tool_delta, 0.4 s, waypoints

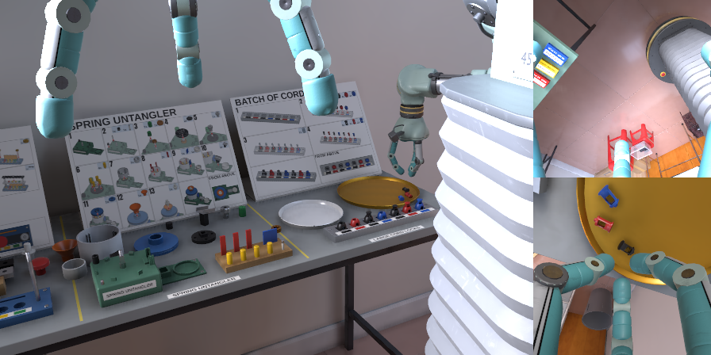R 360 481 1323, -1 100 1, -30 -2 95, 18, tips 0 -17 146, 15 9 147, -15 9 147. L -49 56 317, 0 100 0, -15 0 99, 142, tips 0 82 147, 71 -41 147, -71 -41 147. Base. Camera 553, -2 34 94, 100 5 0

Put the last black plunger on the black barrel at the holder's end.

R500498503502500503500t500500500i500500500m500500500 L500500500500500500500 B500500500
